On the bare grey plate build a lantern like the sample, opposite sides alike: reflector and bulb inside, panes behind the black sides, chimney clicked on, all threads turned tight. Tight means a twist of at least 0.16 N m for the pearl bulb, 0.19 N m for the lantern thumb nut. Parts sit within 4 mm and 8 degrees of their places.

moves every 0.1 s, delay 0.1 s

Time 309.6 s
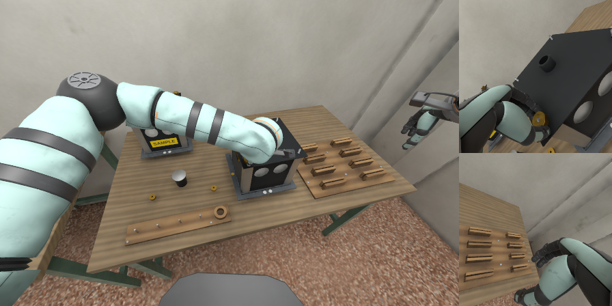C548 R608569325500600500561500579050t513508605i518570605m503571605e629527239 L514601335500600500513500401018t513475604i518444605m504446605e444537311 E502542

hold
L499499499500504500500
L499499499500523500500
L499499499500544500500
L498499499500553500500
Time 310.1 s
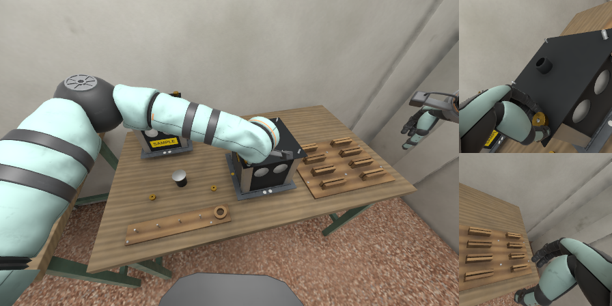C547 R608570325499600500561500579050t513508605i518570605m503571605e629527240 L514601335500600500498500400018t513475605i518444606m503446606e440539312 E502542

L498499499500555500500
L500499499500556500500
L500499498500556499500
L500499498500555499500i500505499
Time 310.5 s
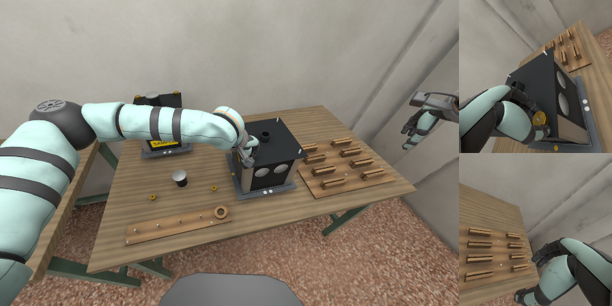C548 R608569325500600500561500579050t513508605i518570605m503571605e630527239 L514601335499600500426499433018t514475605i518443606m503447605e424549310 E502542

L499499500500555500500e506524500
L499499500500555500500
L499499500499556499500
L500499499499557500500
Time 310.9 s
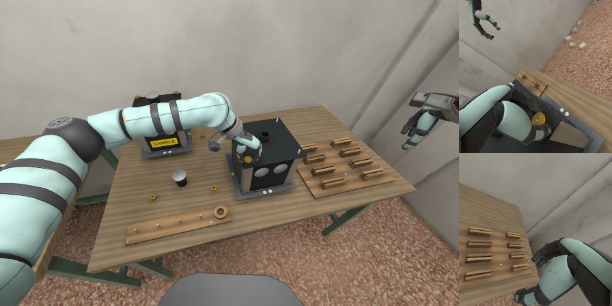C547 R608570325500600500561500579050t513508605i518570605m503571605e629527240 L514601335499600500400499499017t515475605i518445606m503446606e425558310 E502542

L500498498500553500500t497496499i500502499
L500498498500533500500t498499500i500501500m500501500
L500497498500512500500t499500500i500499500m500499500
Lt499501500i500499500m500498500
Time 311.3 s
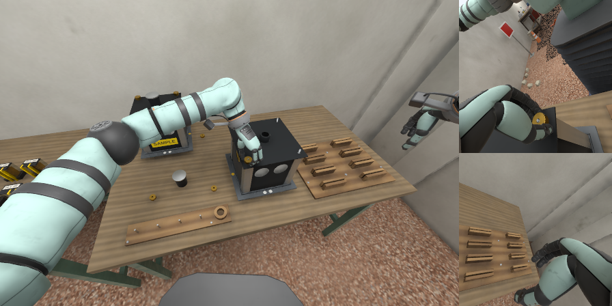C548 R608570325500600500561500579050t513508605i518570605m503571605e629527239 L514601335501600499429501571018t517476605i518444605m503446606e440560311 E502542

Lt499501500i500498500m500497500
Lt499501499i500497500m500496500
L499499499500497501500t499505499i500495500m500494500
L499499499500480501500t498505499i500497500
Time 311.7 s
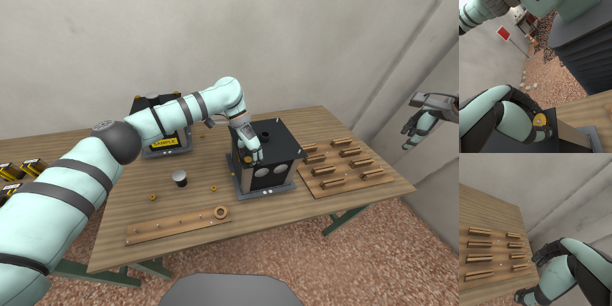C547 R608570325500600500561500579050t513508605i518570605m503571605e629527239 L514601335501600499431501572023t515478605i518442606m503444606e441560311 E502542

L499500499501461500500t498504500
L498499499501452500500t498501500
L497498498500450499500t499496500i500504500m500504500
L498499498500450499500t499494500i500506500m500506500
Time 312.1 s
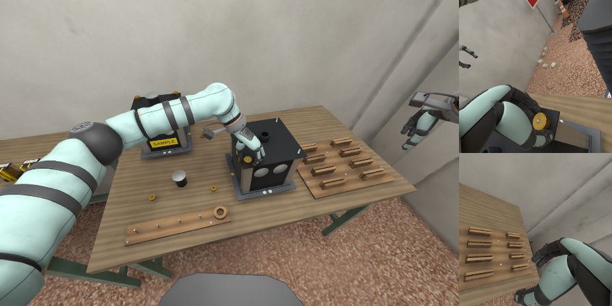C548 R608570325499600500561500579050t513508605i518570605m503571605e629527239 L514601335499600500408499540031t514483604i518439606m503439606e429560310 E502542

L500499499500454499500i500506500
L500498499500472499500t500495500i500506500m500506500
L500498499500490499500t500496500i500500499m500506500
Lt500501500m500506500
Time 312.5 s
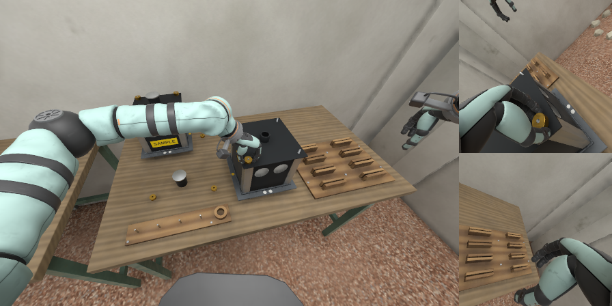C547 R608570325499600500561500579050t513508605i518570605m503571605e629527240 L514601335500600500405500470020t512478605i518445606m503445606e421552310 E502542

Lt501496499i500504499m500501499
Lt501494498i499506499
L498499499500504500500i500505500
L498499499500521501500t500495499
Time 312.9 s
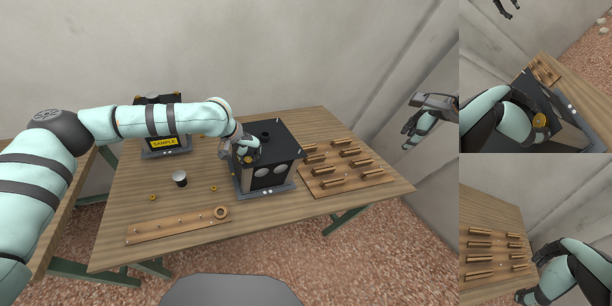C547 R608570325500600500561500579050t513508605i518570605m503571605e629527239 L514601335500600500405500468019t513478605i518446605m503447606e421552309 E502542

L499499499500539501500m500502499
L499499499500547500500
L499499499500550499500
L499499499500550499500
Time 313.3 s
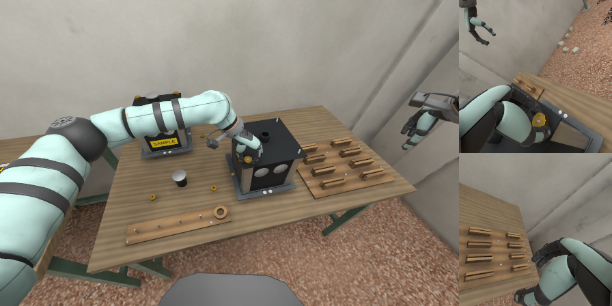C547 R608570325500600500561500579050t513508605i518570605m503571605e629527239 L514601335499600500401499517018t514476604i518445606m503447605e426558310 E502542

L499498498500547500500t498496499i499506498
L499498498501530500500t496496499
Lt495496499
hold
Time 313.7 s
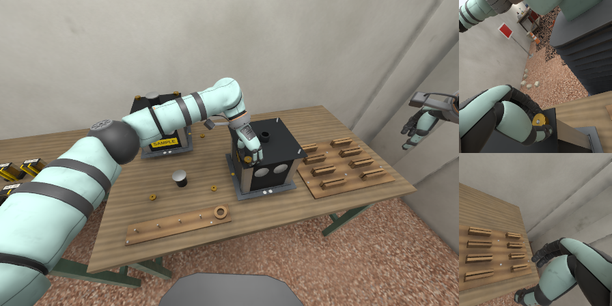C547 R608570325500600500561500579050t513508605i518570605m503571605e629527239 L514601335500600499428501570018t516477604i518446606m503447605e441560311 E502542

hold
L499498499500500500500
R497499499t500503500i500497500m500497500 Lt498496499i500504499m501500500
R486500501500498500500t500505500i500495500m500495500 Lt500499500i500501500m501500500
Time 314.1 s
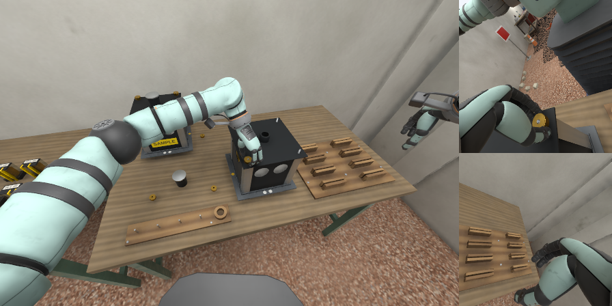C547 R608570325500600500561500579050t513508605i518570605m503571605e629527239 L514601335501600500431501572018t513477605i518446605m503447605e441560311 E502542

R473502502500497500500t500505500i500495500m500495500 Lt500501500i500499500m500499500
R460504504500496500500t500503500i500499500m500499500 Lt500501500i500498500
R451505505500494500500t500510499i500494499m500497499 L498497499t500502500i500498500m499498500
R447506506500494500500t500501500i500499500m500499500 L498496499t500502500i500497500m500497500
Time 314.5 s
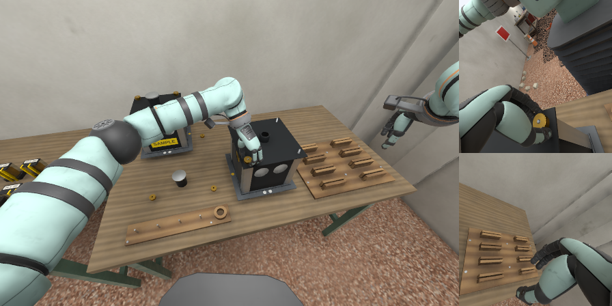C547 R595572327500600500557500582041t513513605i518566605m503566605e628529246 L514601335500600500431500572021t513479605i518445606m503446605e441559311 E502542

R447506506500494500500t500509499i500493499m500495499 L499493499t500505500i500494500m500493500
R447506506500494500500t500497500i500502500m500500501 L499484499t500506500i500493500m500491500
R447506505501493500500 L497475498500499500500t500504500m500493500
R447506505501493501500m500502500 L488473498500495500500
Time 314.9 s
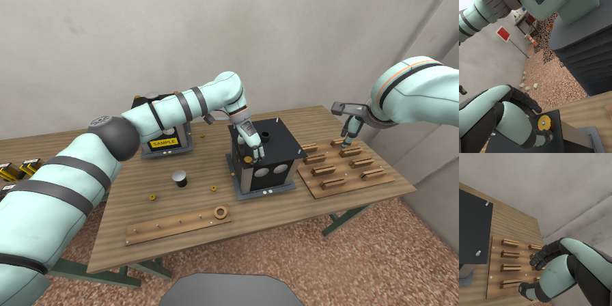C548 R575575329500600499550500587031t513519604i518561605m503563605e623531264 L514598335500600500431500572031t513483605i518439606m503440605e441557311 E502542

R448506505500494501500 L477475498500491500500
R447506505500494500500 L462482498500485500500
R446505506500494500500 L449488498500479500500e440493489
R447505506500494500500 L444489497499477500500
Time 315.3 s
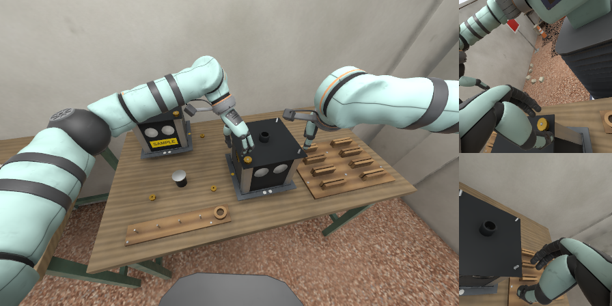C548 R549579333500600500540500592038t513514604i518565605m503565605e611533282 L502588334500600501419500559036t513485605i518437606m503436605e428553311 E502542

R448506505500494500500 L444489497499477500500
R449506505501493501500 L445490497500477500500
R449506505501493501500 L446490497500477500500
R449507505500494501500 L446489497499477500500
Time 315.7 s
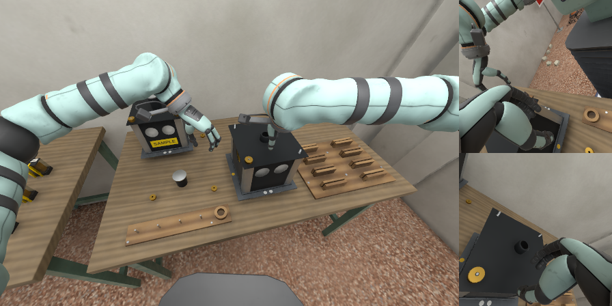C548 R530581335500600500532500595038t513514604i518565605m503565605e595534295 L481584334500600501405500531036t513485605i518437606m503436605e402549301 E502542

R449506506501494501500 L446489498499477500500
R449506506501494500500 L446490498499477500500
R450507505500493500500e455516513 L446490497499477501500
R452511505500493501500e459519509 L447489497500477501500e474482458
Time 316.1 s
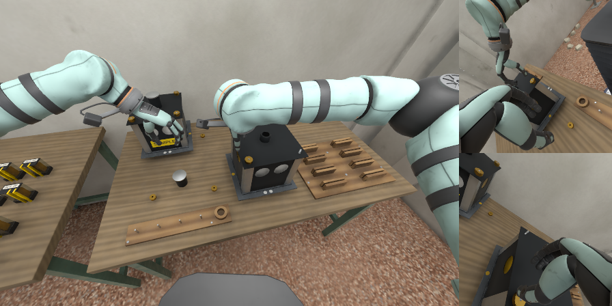C548 R504585339501600500522500597038t513514604i518565605m503565605e575536304 L454579333501600500400501491036t513485605i518437606m503436605e382544284 E502542

R455517506501494501500e460522506 L448489497500478500500e479481458
R463528505501495501500 L448489497500478500500
R473540503 L447490497499477501500
R486545502501498501500 L448489498500477501500
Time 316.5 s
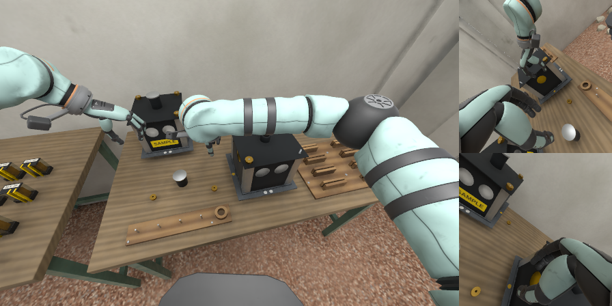C547 R486596342501600499515501599038t513514604i518565605m503565605e558545307 L430575333501600500409501458036t513485605i518437606m503436605e372536265 E502542

R496549501 L448489498500477500500
R501551500 L449489498500478500500
R502552499 L452489498500479501500
R501552499 L463491498500484501500
